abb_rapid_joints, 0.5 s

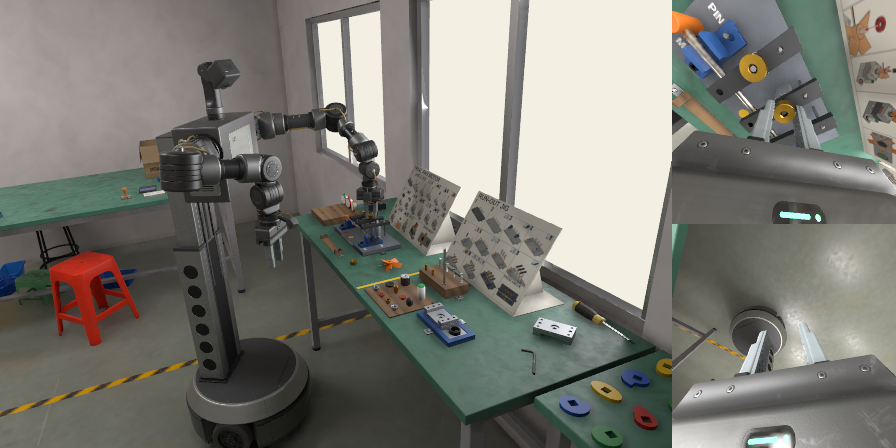R joints 114 71 -120 130 -80 2 -22, 364 -433 217, 0 0 -100, -17 -98 0, 41. L joints 95 24 -126 82 -56 9 46, 578 253 104, 0 0 -100, 97 -24 0, 27. Torso joints 811. Base. Camera 802 -1638 810, -19 91 -36, 98 17 -7
T_ROB_R: MoveAbsJ [114.4,70.5,-120.3,130.4,-79.5,1.6,-22.0], vmax, fine, tool0;
T_ROB_R: g_MoveTo 40.9;
T_ROB_L: MoveAbsJ [95.2,23.7,-126.3,82.4,-56.5,8.9,46.0], vmax, fine, tool0;
T_ROB_L: g_MoveTo 26.9;
Set_torso [811.1];
Set_base [0.0,0.0,0.0];

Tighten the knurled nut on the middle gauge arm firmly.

T_ROB_R: MoveAbsJ [115.1,70.5,-120.1,130.5,-80.0,2.3,-22.0], vmax, fine, tool0;
T_ROB_L: MoveAbsJ [96.4,23.2,-128.1,82.6,-55.3,10.3,-14.5], vmax, fine, tool0;
T_ROB_L: g_MoveTo 0.0;
Set_torso [806.8];
